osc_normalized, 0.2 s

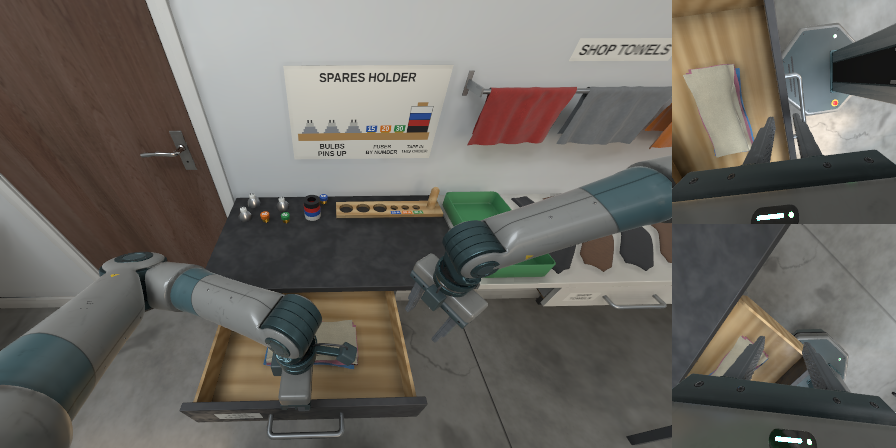R 422 -198 882, 7 4 -100, -83 -55 -8, 70. L 299 65 811, -8 0 -100, -100 -2 8, 34. Base. Head 0 42. Camera 139 0 1433, 74 0 -67, 0 -100 0

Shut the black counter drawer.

[0.040, -0.148, 0.050, -0.025, 0.026, 0.177, -0.10, -0.120, -0.090, -0.032, 0.000, 0.000, 0.000, 0.47, 0.000, 0.000, 0.000, 0.000, 0.000]
